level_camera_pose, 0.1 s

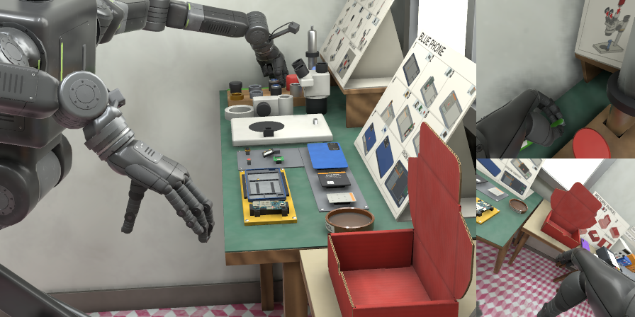R -125 460 973, 0 100 0, 99 0 -15, 96, tips 15 -12 123, 21 106 124, 4 106 125, -13 107 122, -28 104 102. L 107 561 2122, 21 97 -8, -19 -4 -98, 8, tips 15 -33 124, 23 -56 125, 6 -55 125, -10 -43 56, -22 -41 51. Base. Camera 1329, -2 35 94, 100 5 0
R469615493500600500599500485096t500500500i500500500m500500500r500500500l500500500 L527640781521597492481496402008t500500500i500500500m500500500r500500500l500500500 B500500500

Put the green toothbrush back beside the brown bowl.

L527640780521597492481496402000t500487496i499504499m499507497l501501501
